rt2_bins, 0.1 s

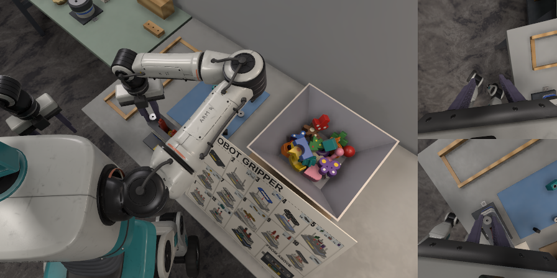R 376 -159 121, 0 0 -100, 15 -99 0, 25. L 319 140 119, 0 0 -100, 67 -74 0, 70. Base. Camera -83 -388 900, 42 5 -90, -2 -100 -7

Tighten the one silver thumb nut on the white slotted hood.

0 128 128 128 128 128 85 225 128 128 128 128 128 128 116 128 128 128
